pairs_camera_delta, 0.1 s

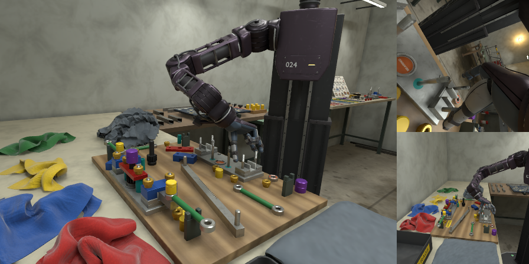R 140 64 711, 29 96 -5, 77 -20 61, 81, tips 13 -11 103, 20 87 105, 5 93 105, -8 34 54, -18 33 48. Base. Camera 319, 3 -97 -25

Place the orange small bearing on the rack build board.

position x=-1 y=-4 z=+0 grip=-10 thumb thumb_x=+0 thumb_y=+16 thumb_z=+1 index index_x=+0 index_y=-10 index_z=+0 middle middle_x=+0 middle_y=-14 middle_z=+0 ring ring_x=+0 ring_y=+0 ring_z=+0 little little_x=+0 little_y=+0 little_z=+2 | base forward=+0 left=+0 turn_left=+0.0
